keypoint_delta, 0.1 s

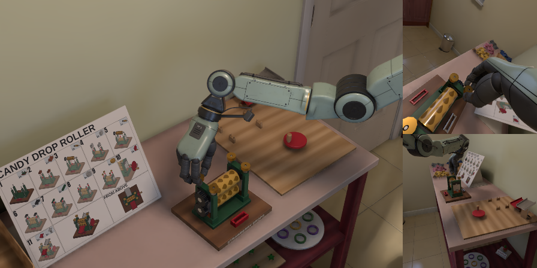R -5 1186 1194, 0 100 0, -60 0 -80, 16, tips 20 39 148, 31 74 150, 8 74 149, -13 50 71. Base. Camera 1358, 0 66 75, 100 0 0

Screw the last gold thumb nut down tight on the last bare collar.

R501499499495500484505500516t502524491i498487496m500489495r500501497 B500500500
